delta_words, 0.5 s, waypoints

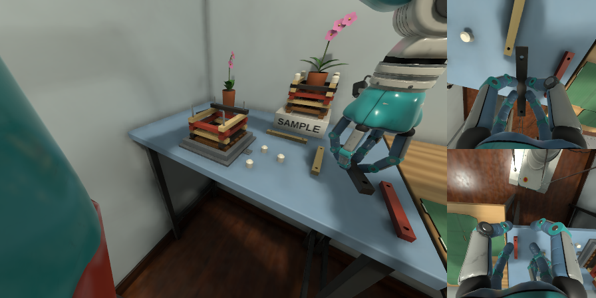R 200 81 28, 0 100 1, -25 -1 97, 44, tips 0 -28 123, 28 0 123, 0 29 123, -28 0 123. L 233 166 216, 1 100 1, 88 -1 48, 20, tips 0 17 122, 17 0 122, 0 -17 122, -17 0 122. Base. Head 45 33. Camera 245, 0 54 84, 100 0 0

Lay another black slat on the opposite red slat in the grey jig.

R right 0 open 1i501500500m500500500r500500500 L left 114 up 58 away 64 ccw 33 close 15t500487493i481500490m500519490r519500489 B500500500
